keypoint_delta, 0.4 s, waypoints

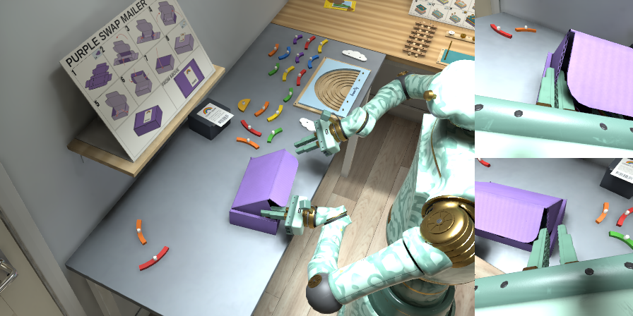R 188 1119 1054, -84 54 1, -12 -20 97, 14. L 75 1180 848, -94 19 27, 27 -3 96, 2. Base. Camera 1272, -1 74 67, 100 1 0

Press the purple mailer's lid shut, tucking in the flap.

R476464503568558410499519540 L500500500498501496501501504 B500500500
